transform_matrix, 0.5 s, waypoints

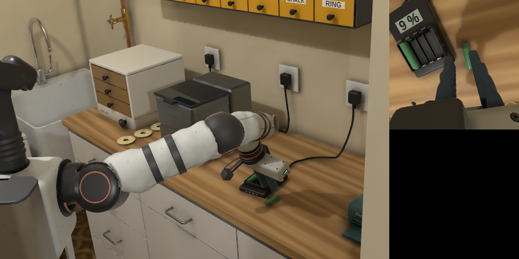R 442 -499 56, 28 -26 -92, -69 -73 -1, 24. Camera -808 -490 809, 90 12 -42, 9 -99 -9
matrix: 0.670 -0.686 0.284 0.442 -0.635 -0.727 -0.261 -0.499 0.386 -0.005 -0.923 0.056; gripper: 0.024

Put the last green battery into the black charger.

matrix: 0.666 -0.705 0.243 0.429 -0.662 -0.709 -0.243 -0.502 0.344 0.001 -0.939 0.049
